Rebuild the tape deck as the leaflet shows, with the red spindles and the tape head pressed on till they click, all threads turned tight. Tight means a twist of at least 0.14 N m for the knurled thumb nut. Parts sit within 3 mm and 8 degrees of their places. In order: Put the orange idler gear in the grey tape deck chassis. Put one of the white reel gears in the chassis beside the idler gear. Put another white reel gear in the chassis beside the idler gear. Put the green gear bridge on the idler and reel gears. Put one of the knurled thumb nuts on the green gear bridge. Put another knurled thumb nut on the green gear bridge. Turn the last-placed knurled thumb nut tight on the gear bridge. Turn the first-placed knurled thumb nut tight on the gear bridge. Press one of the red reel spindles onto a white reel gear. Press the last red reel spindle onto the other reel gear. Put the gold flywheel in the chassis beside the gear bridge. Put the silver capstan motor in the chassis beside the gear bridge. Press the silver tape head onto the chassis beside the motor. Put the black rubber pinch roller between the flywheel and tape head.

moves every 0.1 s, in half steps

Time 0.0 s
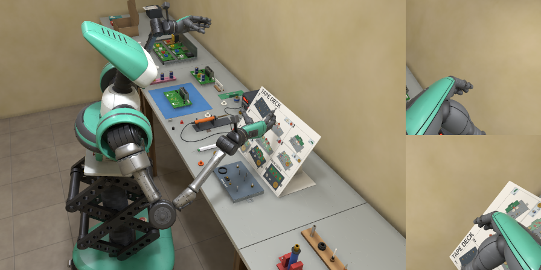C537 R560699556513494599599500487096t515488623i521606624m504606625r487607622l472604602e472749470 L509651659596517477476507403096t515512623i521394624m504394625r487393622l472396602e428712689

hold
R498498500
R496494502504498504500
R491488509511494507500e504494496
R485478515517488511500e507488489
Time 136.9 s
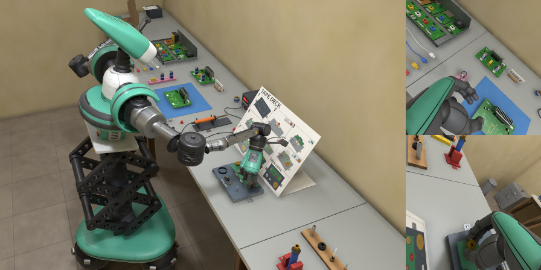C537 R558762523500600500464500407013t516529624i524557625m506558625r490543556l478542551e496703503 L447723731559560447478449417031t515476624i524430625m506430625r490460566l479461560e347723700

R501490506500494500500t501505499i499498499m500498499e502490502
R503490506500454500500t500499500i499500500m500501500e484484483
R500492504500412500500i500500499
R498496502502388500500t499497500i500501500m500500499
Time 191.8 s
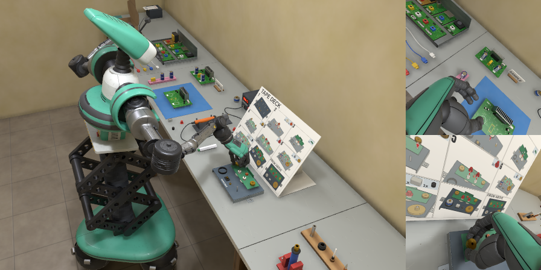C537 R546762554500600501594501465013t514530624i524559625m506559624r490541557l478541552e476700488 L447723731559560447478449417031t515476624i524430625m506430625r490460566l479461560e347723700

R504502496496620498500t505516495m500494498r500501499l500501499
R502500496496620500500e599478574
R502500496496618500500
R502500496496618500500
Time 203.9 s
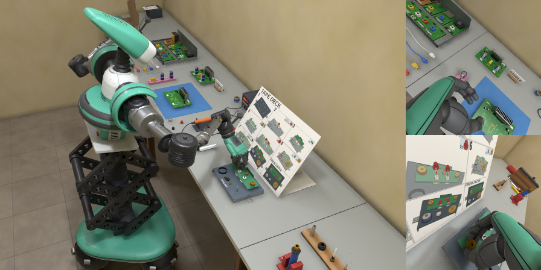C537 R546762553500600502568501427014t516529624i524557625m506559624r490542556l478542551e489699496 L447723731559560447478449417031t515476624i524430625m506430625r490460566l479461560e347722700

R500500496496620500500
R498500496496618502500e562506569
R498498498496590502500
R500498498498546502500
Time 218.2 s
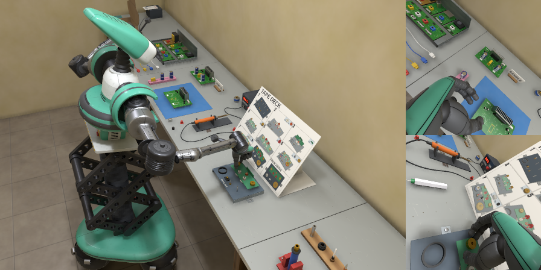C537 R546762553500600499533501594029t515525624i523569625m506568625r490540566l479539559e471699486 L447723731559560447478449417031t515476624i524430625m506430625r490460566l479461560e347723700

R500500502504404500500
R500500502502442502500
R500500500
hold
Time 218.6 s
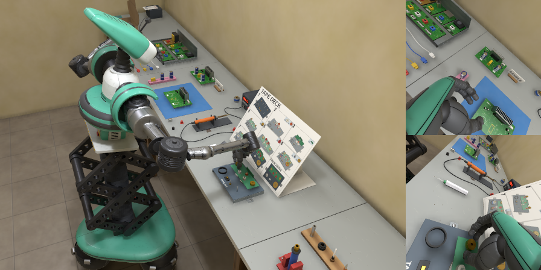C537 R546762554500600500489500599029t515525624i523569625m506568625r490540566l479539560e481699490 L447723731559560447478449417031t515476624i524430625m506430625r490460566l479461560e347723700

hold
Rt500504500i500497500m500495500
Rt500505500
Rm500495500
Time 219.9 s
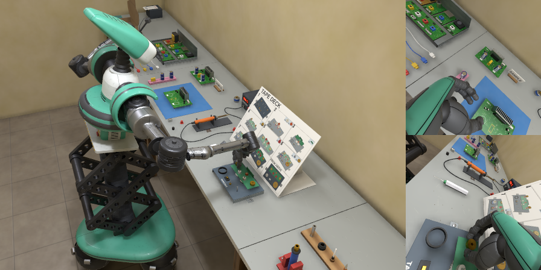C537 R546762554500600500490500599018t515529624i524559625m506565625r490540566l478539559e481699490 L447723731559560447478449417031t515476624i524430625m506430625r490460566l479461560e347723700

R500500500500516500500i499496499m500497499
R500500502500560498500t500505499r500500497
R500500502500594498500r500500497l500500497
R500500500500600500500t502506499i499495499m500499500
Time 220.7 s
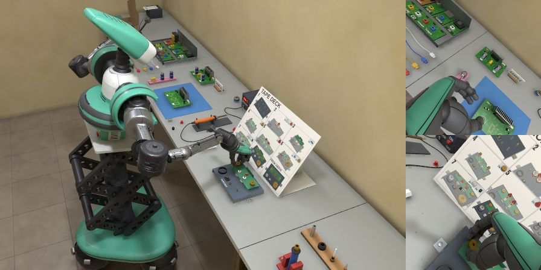C537 R545762554499600500578501563015t513530624i524558626m506562624r490540559l479540553e465698484 L447723731559560447478449417031t515476624i524430625m506430625r490460566l479461560e347723700

R508502495498592500500t506513497m500497499r500501498l500501498
R511500491498598498500i498492497m500494498
R511500487498606498500t503511497m500493498r499501499
R507500487498614498500t498509497i499497499m499492497r499501499l499501499
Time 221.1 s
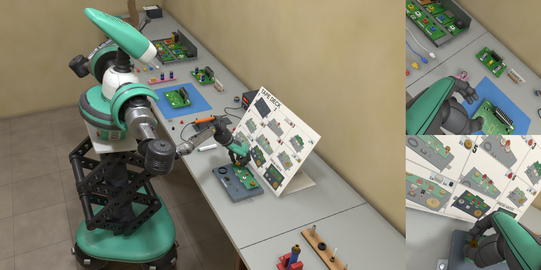C537 R546762555500600501600500491008t520534624i523553624m507562624r490541557l479541551e471698486 L447723731559560447478449417031t515476624i524430625m506430625r490460566l479461560e347723700

R505500488496618500500t495510497m499493498e595508548
R501500488496620500500m499494498r500501499e600502559
R499500488496620502500t494510497r500502499
R497500488494620503500
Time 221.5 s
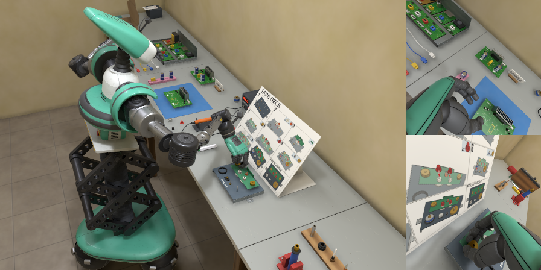C537 R547762554501600502561501421008t520534624i523553624m506561624r490543556l478542551e490699497 L447723731559560447478449417031t515476624i524430625m506430625r490460566l479461560e347723700

R493500489494620505500
R491500491496620504500t493511497e558506563
R489498493496590504500e538500545
R490498495496546504500
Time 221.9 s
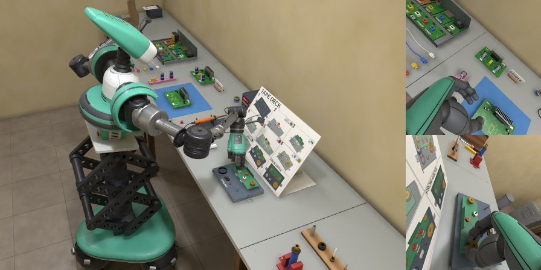C537 R547762553502600501495501400009t518533624i523553624m506561625r490543556l478542551e501700509 L448723731559561447478449417031t515476624i524430625m506430625r490460566l479461560e347723700

Rt494511496i500499500
hold
hold
R490496499t497505499i500499500m500497499
R490490503t500500501i500500499m500501500
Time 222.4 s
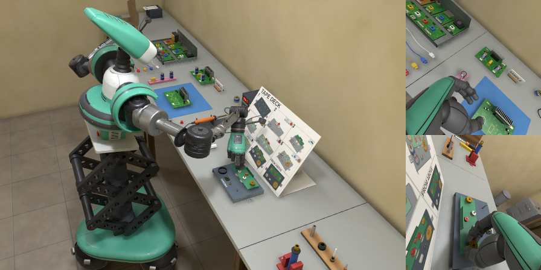C537 R547762553501600501493501400010t518533624i524553624m506562625r490543556l478542551e502700510 L447723731559560447478449417031t515476624i524430625m506430625r490460566l479461560e347723700

R488490503498470504500t500499500i500501500e493486491
R490492503500426502500t499499500i499501500m500502500e473484466
R492496501500394502500t499498499i499500499e451488442
R494498499500384502500t499497500i499501499m500503500
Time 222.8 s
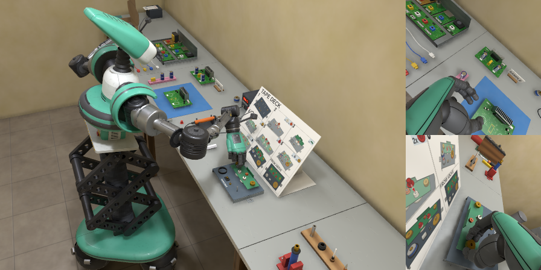C537 R546761554501600501534500406016t518530625i524558625m506564625r490543556l478542551e497698504 L447723731559560447478449417031t515476624i524430625m506430625r490460566l479461560e347723700

R494498499500380502500t498494499i500508499m500506500r500499502l500499501
R496498498500380502500t497495499i499510499m500504500r500498506l501498505
R496500498498380502500t498497500i499511500r500498504l501499504
R498500498500382500500t498500500i500504500r500499507l501499506
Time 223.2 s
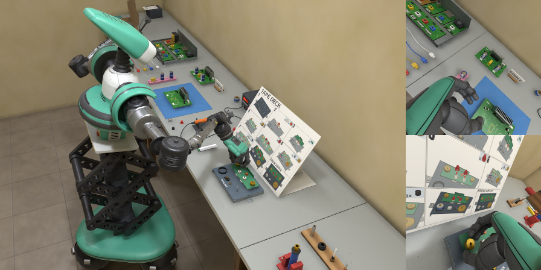C537 R546761554499600500593501462029t516524624i523568624m506568625r490541560l478540554e479699490 L447723731559560447478449417031t515476624i524430625m506430625r490460566l479461560e347723700

R498500498500386500500i501500501r500499505
R500502496502392500500r500499505l501499504
R500504496502400500500r500500502l500500502
R502502496502406500500r500500501
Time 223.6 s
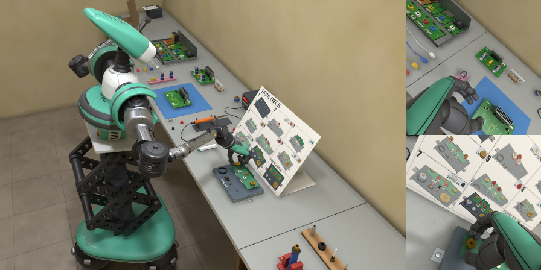C537 R545761554499600500596501528028t515525624i524569625m506568625r490540565l479539559e465698484 L447723731559560447478449417031t515476624i524430625m506430625r490460566l479461560e347723700

R502502498502410500500
R504502500502412500500
R502502500502410500500
R502500500502408500500
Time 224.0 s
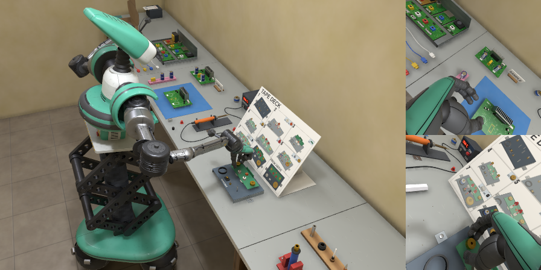C537 R546762553500600499554501584028t515525624i524568625m506568625r490540566l478539559e468698484 L447723731559560447478449417031t515476624i524430625m506430625r490460566l479461560e347723700

R500502502502400500500
R500502502502394500500
R500500502502424500500
R500500502
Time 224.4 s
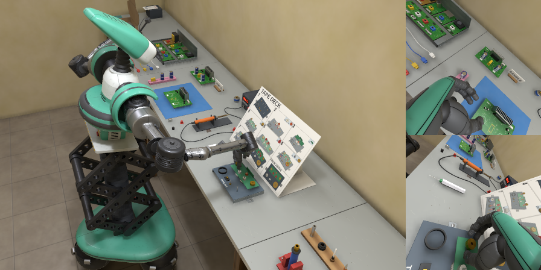C537 R546762554501600500492500600028t515525624i524568625m506568625r490540566l478539559e480699490 L447723731559560447478449417031t515476624i524430625m506430625r490460566l479461560e347723700

R498500500500494502500
hold
hold
Rt500501500i500498500m500499500
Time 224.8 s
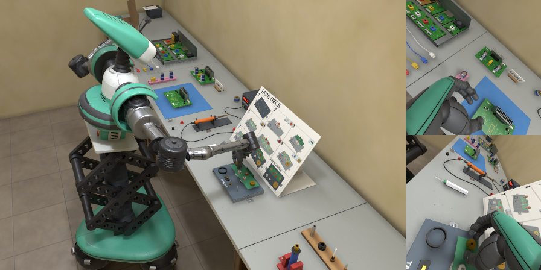C537 R546762554500600501489499599028t515525624i524568625m506568625r490540566l478539559e481699490 L447723731559560447478449417031t515476624i524430625m506430625r490460566l479461560e347723700

Rt500504500i500495500m500496500
hold
Rt500504500i500495500m501496500
Rt500504500i500495500m501496500
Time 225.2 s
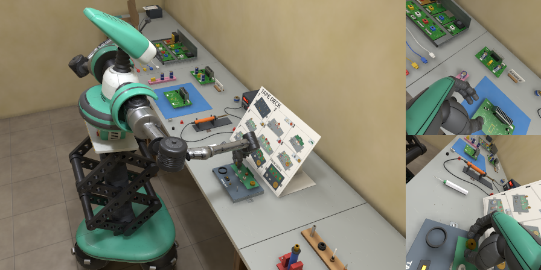C537 R546762554500600500489500599020t515528624i524563625m506564625r490540566l478539559e480699490 L447723731559560447478449417031t515476624i524430625m506430625r490460566l479461560e347723700

Rt500504500i500495500m500496500
Rt500499500i500495500m500496500
Ri500499500m500495500
Rt500504499i499498499m500499499
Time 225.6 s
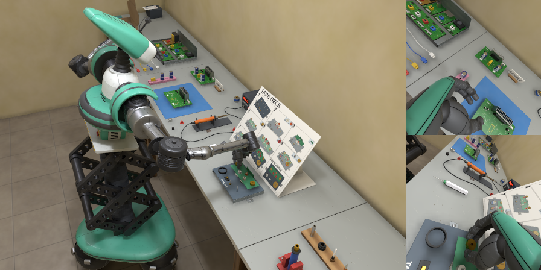C537 R546762554500600500489500599017t515528624i524559626m507560625r490540566l478539559e481699490 L447723731559560447478449417031t515476624i524430625m506430625r490460566l479461560e347723700

Rt501511498i499497499m500498499r500500498l501500498
Rt501516496i499495498m499497498r500500497
Ri499494498m499496498l501501497
R500500500500504500500m500495498r500500497
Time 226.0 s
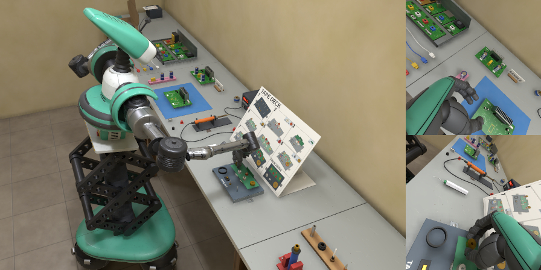C537 R546762554500600500490500599014t515531624i524559625m506561625r490540563l479540557e480699490 L447723731559560447478449417031t515476624i524430625m506430625r490460566l479461560e347723700

R500500502498542500500i498493498m500494498r500500497l501500498
R502502502498584500500l500500498
R502500502500602498500t502514496r500500497l500500498e433498468
R502502500500598498500
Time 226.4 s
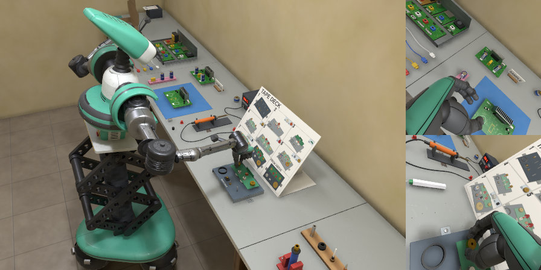C537 R546762554500600499543501590014t514531624i524559625m506560625r490540560l479540554e472698486 L447723731559560447478449417031t515476624i524430625m506430625r490460566l479461560e347723700

R504502500500592498500r500501497l500501498
R504502500500588500500e473498490
R506502497498588500500 Le496492498
R508502495498592498500t505514496r500501498l500501498e506504499
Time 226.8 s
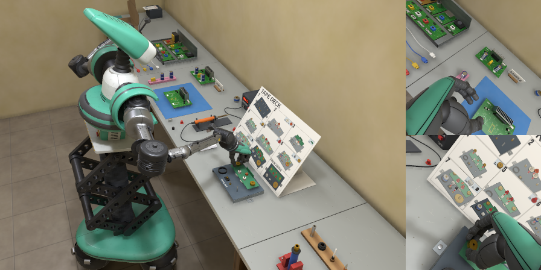C537 R546762554499600500587501549013t514531624i524557625m506561625r490541558l478541553e465698484 L447723731559560447478449417031t515476624i524430625m506430625r490460566l479461560e347723700

R509502491498596498500e520504504
R505502493498602498500e544508516
R503502494498610500500t500514495i499496498r499501499
R503502494498616500500
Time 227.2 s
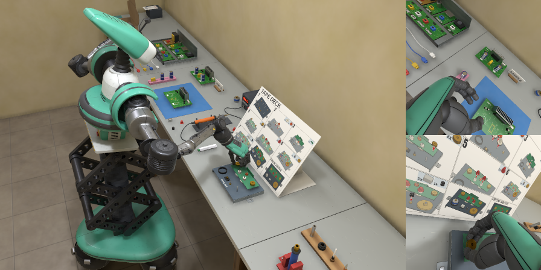C537 R546762554500600501599500488013t517531624i523558625m506560625r490542556l478542551e473699487 L447723731559560447478449417031t515476624i524430625m506430625r490460566l479461560e347722700

R501502492496618500500
R501500492496620500500e603500569
R499500492496620500500
R497500494496618502500
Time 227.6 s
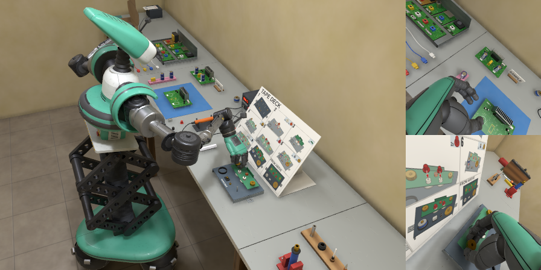C537 R547762553501600502559501419014t516530624i523557624m506559625r490542556l478542551e492699499 L447723731559560447478449417031t515476624i524430625m506430625r490460566l479461560e347722700

R495500494496618502500t499515496m500496498r500501500
R495498494496606502500e549504556
R496498496498564502500
R496498496498524504500
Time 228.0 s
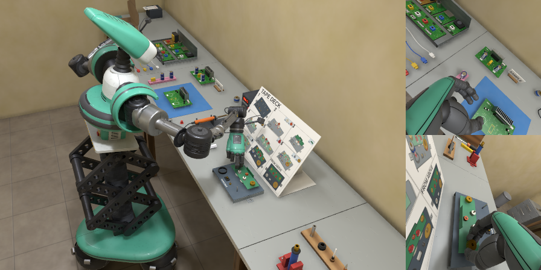C537 R546762553501600500493500400014t515530624i523557624m506560625r490543556l478542551e502700509 L447723731559560447478449417031t515476624i524430625m506430625r490460566l479461560e347722700

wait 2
R496500496500500502500
hold
R496496498t500510498i500498500m500497499
R496492500t500502500i500499500m500499500
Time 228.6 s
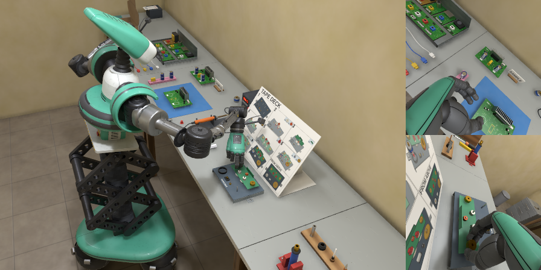C537 R546762553501600500493500400014t515530624i523557625m506560625r490543556l478542551e502700510 L447723731559560447478449417031t515476624i524430625m506430625r490460566l479461560e347722700

R496488504500486502500t500499500i500501500m500501500e500486500
R496490504500444502500t500499500m500501500e482482476
R496494502500404502500t500498499i500502499m500502499e460490451
R496500500500386502500t500497499i500502499m500502499
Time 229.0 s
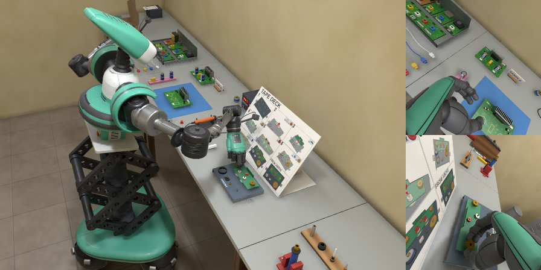C537 R546761553500600500527500404018t515528624i524560625m506562625r490543556l478542551e498698505 L447723731559560447478449417031t515476624i524430625m506430625r490460566l479461560e347722700

R498500500502384502500t500495500i500506500m500506500r500499502l500499501
R498500498502382502500t500498500i499508500r500500504l501498505
R498500498502382500500r500499504l500499503
R498498498502382500500i500503500r500497504l501499506
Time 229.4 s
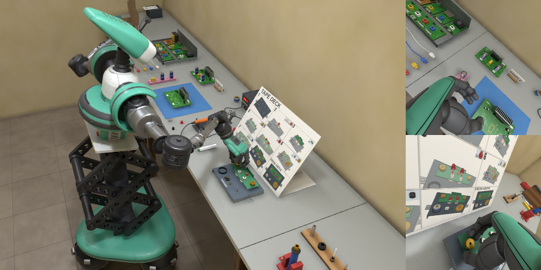C537 R546761554499600500589501455028t515525624i523568625m506567625r490542559l478540554e481699491 L447723731559560447478449417031t515476624i524430625m506430625r490460566l479461560e346722700

R500500498502384500500m500501500r500498504l500499504e401504453
R500500498502392500500r500499505
R502502498504398500500l501499502
R504500498504406500500r500500502l501500501
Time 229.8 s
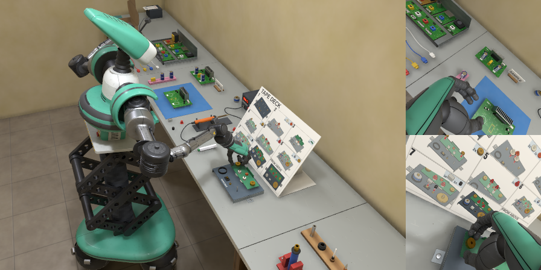C537 R545761554499600499598501522028t515525624i524569625m506568625r490540564l478539558e466699484 L447723731559560447478449417031t515476624i524430625m506430625r490460566l479461560e347722700

R502502498504410500500r500500501l501500501
R502500500504412500500r500500501
R502502500502412500500
R504500502502412500500
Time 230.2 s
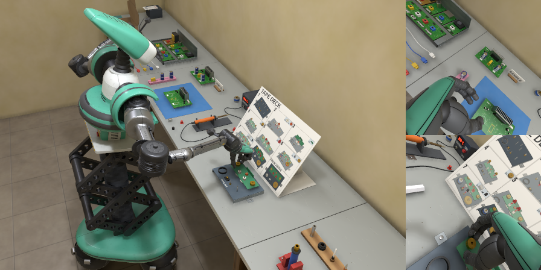C537 R545762553500600499559501581028t515525624i524569625m506568625r490540566l479539559e467698484 L447723731559560447478449417031t515476624i524430625m506430625r490460566l479461560e347722700

R502502502502404500500
R502502502502392502500
R500500502502410500500
R500500502502452500500i500500501
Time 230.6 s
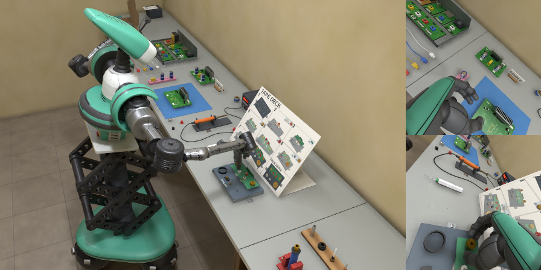C537 R546762554500600500496500600028t515525624i524569625m506568625r490540566l479539559e479699490 L447723731559560447478449417031t515476624i524430625m506430625r490460566l479461560e347722700

hold
R498500498500498500500
hold
R500500500
